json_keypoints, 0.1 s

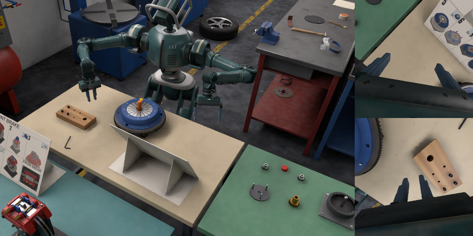R 511 -258 147, 0 1 -100, 83 -56 -1, 26. L 476 414 218, 39 17 -91, 40 -92 0, 110. Base. Camera 1747 732 1277, -72 -27 -63, -39 92 5
{"right": {"points": [511.1, -259.4, 266.9, 491.9, -245.6, 147.0, 529.6, -271.3, 146.7]}, "left": {"points": [430.1, 394.5, 327.0, 502.2, 354.8, 218.1, 450.7, 474.1, 218.1]}, "base": [0.0, 0.0, 0.000]}

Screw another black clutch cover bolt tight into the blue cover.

{"right": {"points": [541.7, -306.1, 266.9, 524.8, -291.0, 146.8, 559.1, -321.0, 146.9]}, "left": {"points": [430.4, 394.4, 326.6, 502.5, 354.6, 217.7, 451.0, 474.0, 217.7]}}
